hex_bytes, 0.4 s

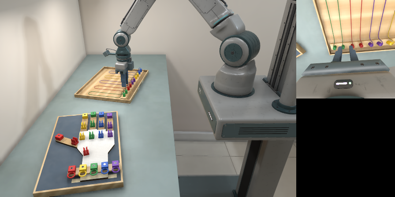R -119 502 1047, 0 100 1, 24 -1 97, 23. Base. Camera 569, 0 49 87, 100 1 0

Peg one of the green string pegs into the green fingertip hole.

7B47788B3800800800CA6800800800
